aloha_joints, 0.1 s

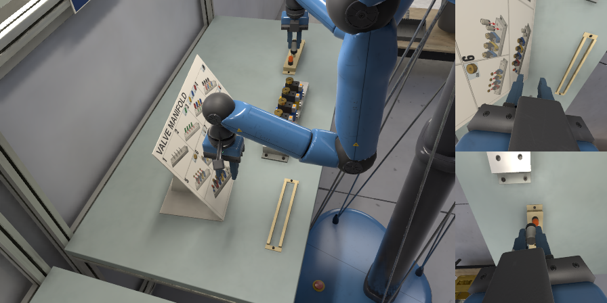R joints 18 11 96 0 -106 -132, 480 -343 116, 0 -1 -100, 91 42 0, 20. L joints 20 -12 125 0 -113 -92, 333 310 140, 0 0 -100, -95 -32 0, 33. Torso joints 831. Base. Camera -110 828 953, 44 -52 -73, -82 -56 -9
[0.357, -0.203, 2.181, 0.000, -1.972, -1.606, 0.35, 0.306, 0.186, 1.671, -0.008, -1.854, -2.310, 0.22, 0.831, 0.000, 0.000, 0.000]

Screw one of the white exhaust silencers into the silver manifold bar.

[0.357, -0.204, 2.181, 0.000, -1.972, -1.606, 0.35, 0.197, 0.096, 1.783, 0.001, -1.883, -2.564, 0.00, 0.831, 0.000, 0.000, 0.000]
